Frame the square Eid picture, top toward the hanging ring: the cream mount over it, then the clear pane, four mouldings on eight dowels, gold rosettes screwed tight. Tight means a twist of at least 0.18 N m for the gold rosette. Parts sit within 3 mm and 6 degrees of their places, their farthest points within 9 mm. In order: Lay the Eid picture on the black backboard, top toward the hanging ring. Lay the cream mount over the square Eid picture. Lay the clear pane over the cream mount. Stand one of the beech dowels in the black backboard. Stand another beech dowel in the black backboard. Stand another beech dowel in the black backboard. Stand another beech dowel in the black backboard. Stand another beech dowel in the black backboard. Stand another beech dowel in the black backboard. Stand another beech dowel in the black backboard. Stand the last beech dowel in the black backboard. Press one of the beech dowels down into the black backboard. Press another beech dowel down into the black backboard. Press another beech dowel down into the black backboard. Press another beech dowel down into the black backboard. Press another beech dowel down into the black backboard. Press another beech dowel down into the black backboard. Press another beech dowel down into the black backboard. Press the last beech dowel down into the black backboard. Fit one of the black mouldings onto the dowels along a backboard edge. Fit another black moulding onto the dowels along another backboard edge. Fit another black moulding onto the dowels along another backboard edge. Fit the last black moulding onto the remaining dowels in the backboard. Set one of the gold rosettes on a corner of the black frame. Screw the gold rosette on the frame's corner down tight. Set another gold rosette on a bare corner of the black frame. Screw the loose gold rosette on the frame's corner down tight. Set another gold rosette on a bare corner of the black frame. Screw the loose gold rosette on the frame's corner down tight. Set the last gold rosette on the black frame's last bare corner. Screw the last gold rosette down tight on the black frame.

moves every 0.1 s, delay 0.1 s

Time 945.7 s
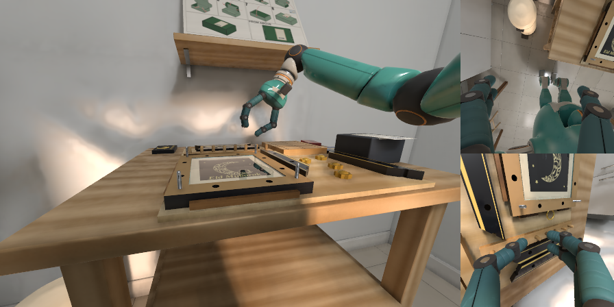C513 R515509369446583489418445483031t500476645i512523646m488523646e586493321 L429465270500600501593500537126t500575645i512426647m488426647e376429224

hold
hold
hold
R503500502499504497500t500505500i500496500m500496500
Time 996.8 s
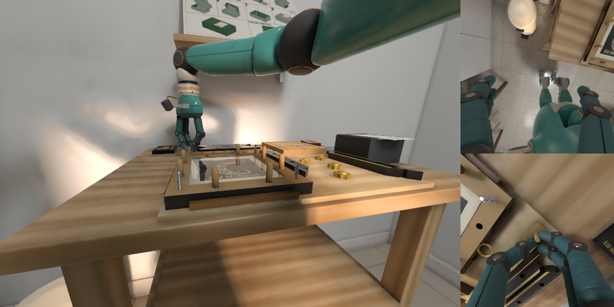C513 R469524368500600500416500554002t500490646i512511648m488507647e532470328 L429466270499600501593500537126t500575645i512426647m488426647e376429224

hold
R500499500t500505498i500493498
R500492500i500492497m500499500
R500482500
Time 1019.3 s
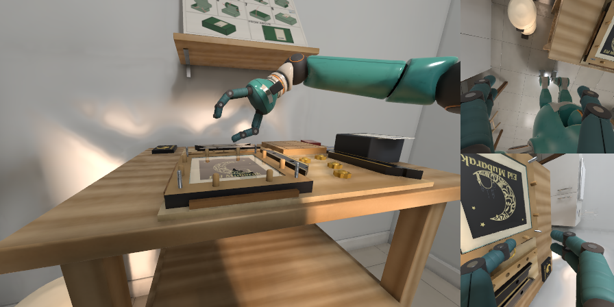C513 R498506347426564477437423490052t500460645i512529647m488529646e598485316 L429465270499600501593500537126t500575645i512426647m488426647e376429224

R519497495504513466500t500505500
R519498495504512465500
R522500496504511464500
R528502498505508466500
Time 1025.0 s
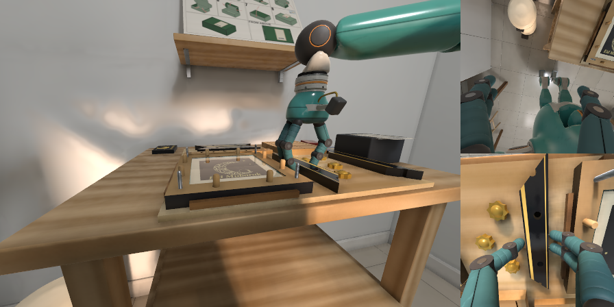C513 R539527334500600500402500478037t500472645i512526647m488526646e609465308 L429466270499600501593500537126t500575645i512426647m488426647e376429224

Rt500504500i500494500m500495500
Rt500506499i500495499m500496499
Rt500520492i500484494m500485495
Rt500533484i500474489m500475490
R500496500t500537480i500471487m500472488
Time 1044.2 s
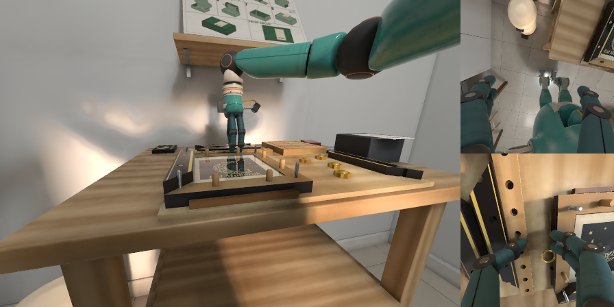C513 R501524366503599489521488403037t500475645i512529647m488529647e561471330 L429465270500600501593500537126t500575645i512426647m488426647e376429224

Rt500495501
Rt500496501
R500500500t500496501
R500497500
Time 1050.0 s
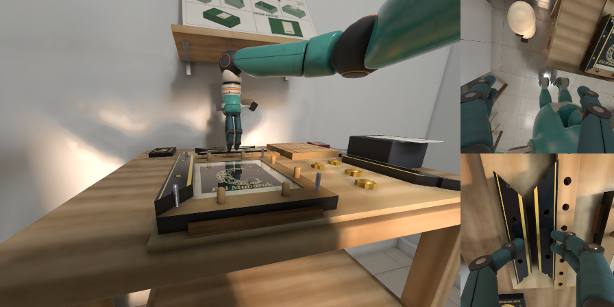C513 R500523374501600500522500402043t500470645i512530647m488529647e559470330 L429466270499600501593500537126t500575645i512426647m488426647e376429224

hold
hold
hold
R499494502
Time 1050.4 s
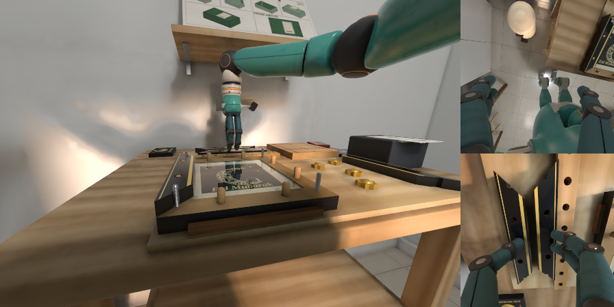C513 R500523374501600500522500402043t500470645i512530647m488529647e559471330 L429466270499600501593500537126t500575645i512426647m488426647e376429224

R498488506
R493490520
R489497533
R489501531
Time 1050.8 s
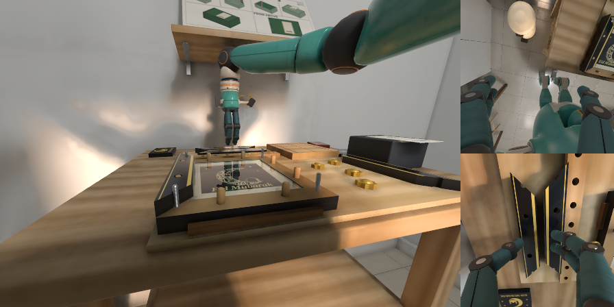C513 R498519380501600500521499402043t500470645i512530647m488529647e554469330 L429466270499600501593500537126t500575645i512426647m488426647e376429224

R492501522
R496500512
hold
hold
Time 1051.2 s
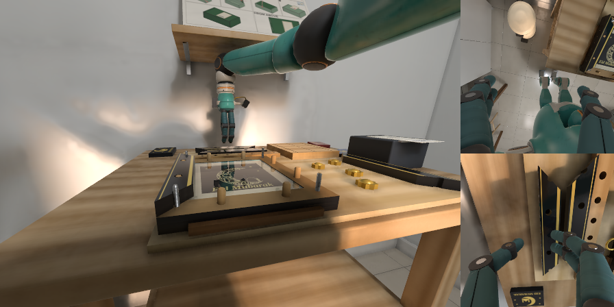C513 R495519388501600499521499402043t500470645i512530647m488529647e539467329 L429466270499600501593500537126t500575645i512426647m488426647e376429224

hold
hold
R500503502507500501500
R500506504513500502500
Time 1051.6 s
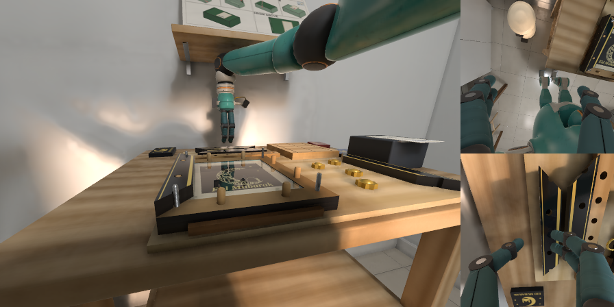C513 R495520389501600501522501402043t500470645i512530647m488529647e540467329 L429466270500600501593500537126t500575645i512426647m488426647e376429224

R501508502510500502500
R500508500
R499507500
R499506500
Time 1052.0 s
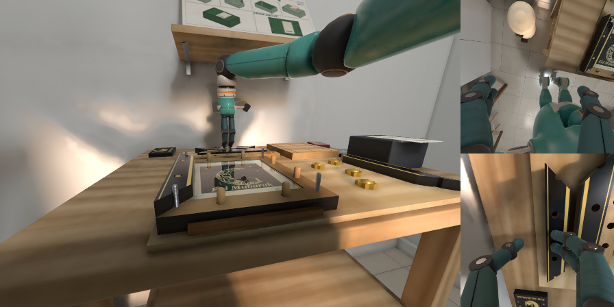C513 R495523390499599513522513403043t500470645i512529647m488529646e549470330 L429466270500600501593500537126t500575645i512426647m488426647e376429224

R499506504
R498506508
R498506511
R498506511
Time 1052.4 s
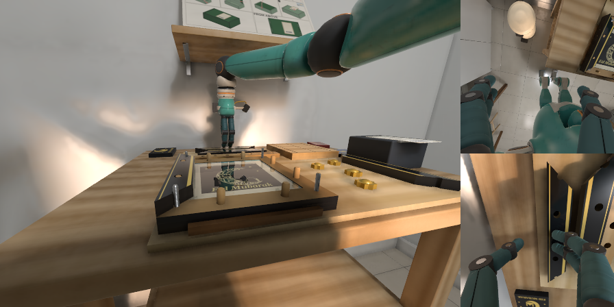C513 R494523391499599512522512403046t500470645i512532646m488532646e547470331 L429466270499600501593500537126t500575645i512426647m488426647e376429224

R498506509m500495500
Ri500494500m500494500
Ri500493500m500493500
Ri500492500m500492500
Ri500491500m500491500
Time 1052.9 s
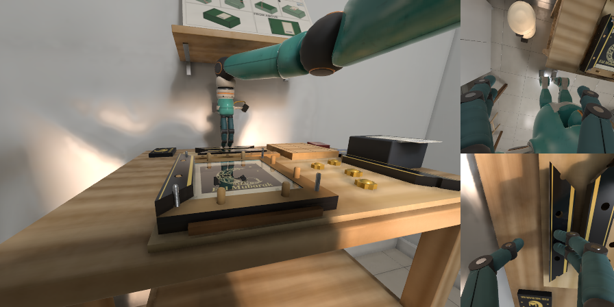C513 R494522393499599511522511403047t500470645i512534647m488534647e543470330 L429466270499600501593500537126t500575645i512426647m488426647e376429224

Ri500491499m500491499
Ri500491499m500491499
R500503503
R501499502
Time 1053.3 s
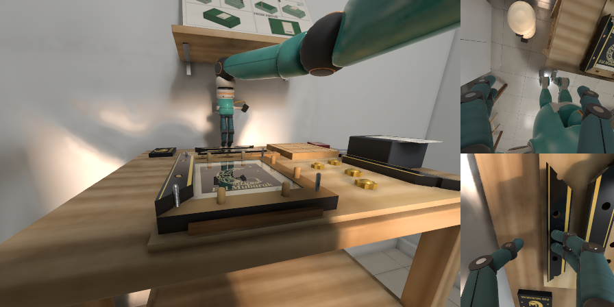C513 R494523393499599512522512403043t500470645i512530647m488530647e543470330 L429466270499600501593500537126t500575645i512426647m488426647e376429224

R502498496498500499500
R503499487494500499500i500501500m500501500
R503500482492500499500i500504500m500504500
R504501483493500498500i500505500m500505500
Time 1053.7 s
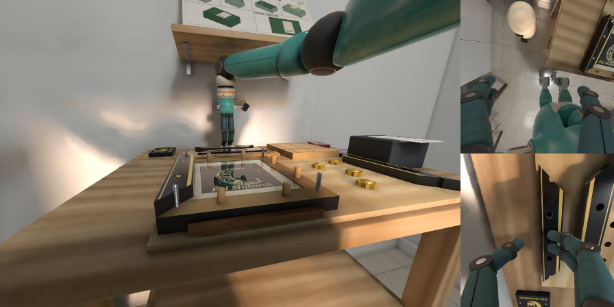C513 R495522391500600508522508403038t500470645i512524646m488524646e544469330 L429466270499600501593500537126t500575645i512426647m488426647e376429224

R502501489495500499500
hold
hold
hold
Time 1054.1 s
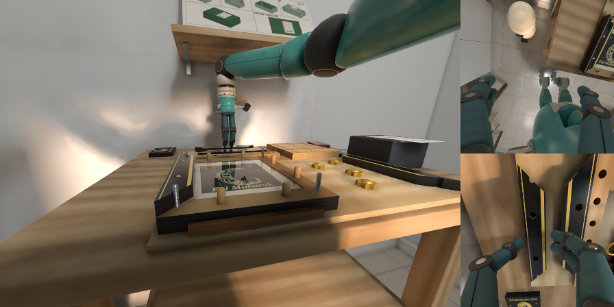C513 R496523385501600501522500402042t500470645i512529646m488529646e545470330 L429466270499600501593500537126t500575645i512426647m488426647e376429224

hold
R499504502
R498508504500501499500
R498511503
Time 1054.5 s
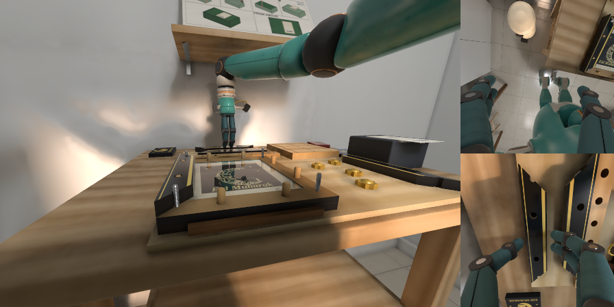C513 R495524386501600500521500402043t500470645i512529646m488529646e544470330 L429466270499600501593500537126t500575645i512426647m488426647e376429224

R499511501
R500508500
hold
R500500500
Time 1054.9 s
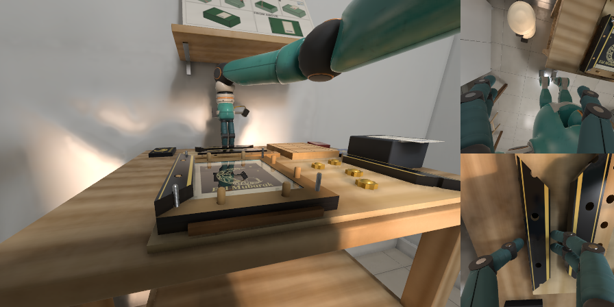C513 R495527386502600500521500402043t500470645i512529646m488529646e543472330 L429466270499600501593500537126t500575645i512426647m488426647e376429224

hold
Rt500504500i500497500m500497500
Rt500505500i500496500m500496500
Ri500496500m500496500
Rt500505500i500496500m500496500
Rt500505500i500496500m500496500
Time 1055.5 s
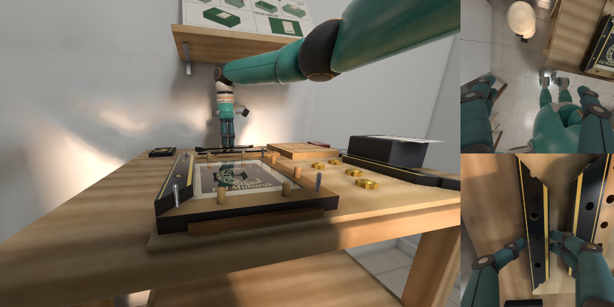C513 R495527387502600500521500402036t500474645i512526646m488526646e543472330 L429466270499600501593500537126t500575645i512426647m488426647e376429224

Rt500501500i500501500m500501500
Rt500514495i500490497m500490497
Rt500527488i500479493m500479493
R500499500t500536480i500470488m500470488
R500491500500500501500
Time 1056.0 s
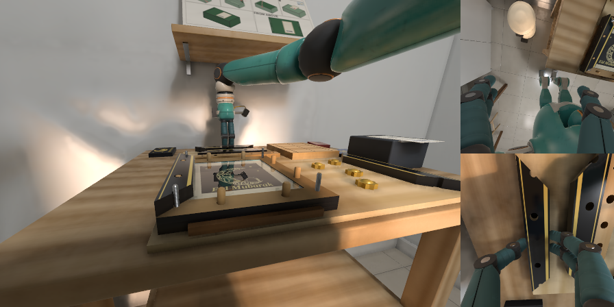C513 R495527387502600500521500402031t500477645i512525646m488525646e543472330 L429466270499600501593500537126t500575645i512426647m488426647e376429224

R500483498i500470488m500470488e504487501
R500481484t500534482e520489501
R500483468
R502490457
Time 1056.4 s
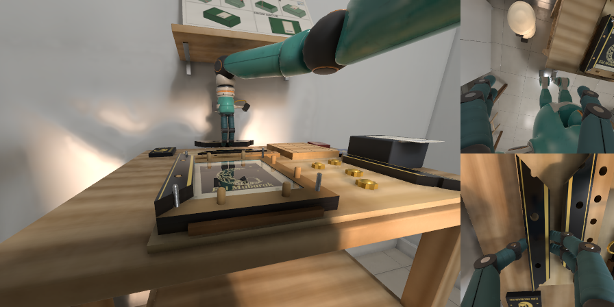C513 R495522384501600501521500402029t500478644i512524646m488524646e547469330 L429466270500600501593500537126t500575645i512426647m488426647e376429224

R503494451
R502488447
R502479445
R502484444e520492497
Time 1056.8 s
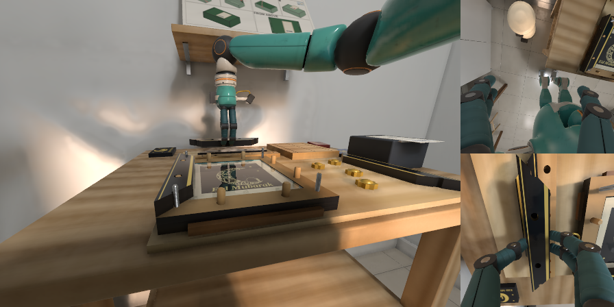C513 R496517363500600501521501402029t500478644i512524646m488524646e562469330 L429466270500600501593500537126t500575645i512426647m488426647e376429224

R502494448e517496497
R501501463499499500500e510498498
R500504478e505500499
R500503490e501502500
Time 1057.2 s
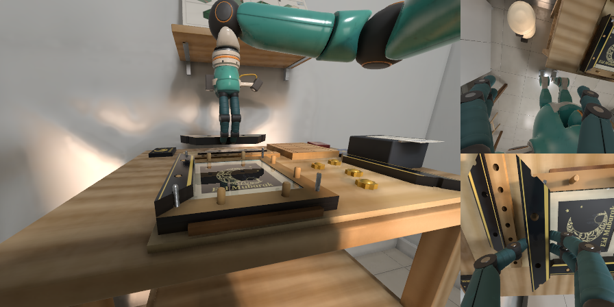C513 R496513342500600501521501402029t500478644i512524646m488524646e569467329 L429466270500600501593500537126t500575645i512426647m488426647e376429224

hold
R500500500499500500500
hold
hold
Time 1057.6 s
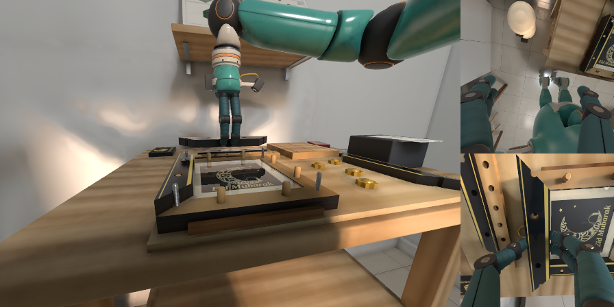C513 R496514340500600500522500402029t500478644i512524646m488524646e569467329 L429465270500600501593500537126t500575645i512426647m488426647e376429224

hold
hold
R499503500
R499507500
R499508499
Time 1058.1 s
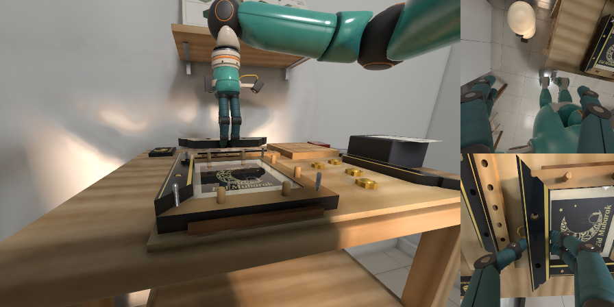C513 R496515340500600500522500402029t500478644i512524646m488524646e569467329 L429465270499600501593500537126t500575645i512426647m488426647e376429224

R500507499
R500505498
R501505498
R500505499
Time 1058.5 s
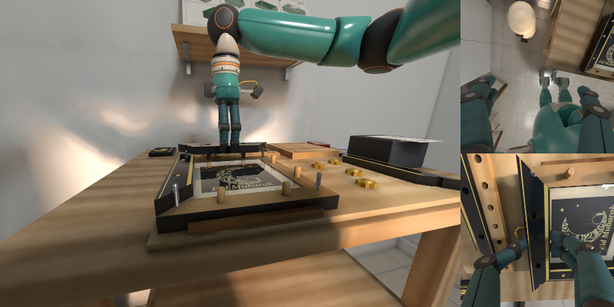C513 R496518339500600500522500402029t500478644i512524646m488524646e569469329 L429465270499600501593500537126t500575645i512426647m488426647e376429224

R500506499
hold
hold
hold
R500507499
